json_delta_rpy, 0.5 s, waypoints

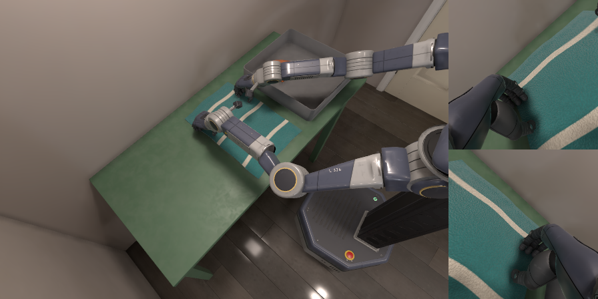R 695 -3 838, 3 -1 -100, 100 -7 3, 38, tips 15 21 125, 21 73 125, 4 74 125, -12 74 122, -28 75 109. L 724 217 838, 3 0 -100, -98 21 -3, 39, tips 15 -20 125, 21 -74 125, 4 -73 125, -13 -74 121, -28 -76 109. Base. Camera 279 609 1707, 34 -35 -87, -81 -58 -8

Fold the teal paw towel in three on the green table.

{"right": {"position": {"x": -5.3, "y": 0.5, "z": -4.7}, "rotation": {"roll": 0.0, "pitch": -0.1, "yaw": 0.0}, "grip": 0.24, "thumb": {"thumb_x": -0.7, "thumb_y": 8.0, "thumb_z": 0.0}, "index": {"index_x": 0.0, "index_y": -6.8, "index_z": 0.0}, "middle": {"middle_x": 0.0, "middle_y": -8.5, "middle_z": 0.1}, "ring": {"ring_x": 0.0, "ring_y": -8.8, "ring_z": 0.0}, "little": {"little_x": 0.5, "little_y": -8.8, "little_z": 0.0}}, "left": {"position": {"x": -4.9, "y": 0.0, "z": -4.3}, "rotation": {"roll": 0.1, "pitch": -0.1, "yaw": 0.0}, "grip": 0.22, "thumb": {"thumb_x": -0.7, "thumb_y": -9.3, "thumb_z": 0.1}, "index": {"index_x": 0.0, "index_y": 10.0, "index_z": 0.1}, "middle": {"middle_x": 0.0, "middle_y": 8.7, "middle_z": 0.0}, "ring": {"ring_x": 0.0, "ring_y": 8.8, "ring_z": 0.0}, "little": {"little_x": 0.9, "little_y": 8.4, "little_z": 0.0}}, "base": {"forward": -0.1, "left": 0.0, "turn_left": 0.0}}
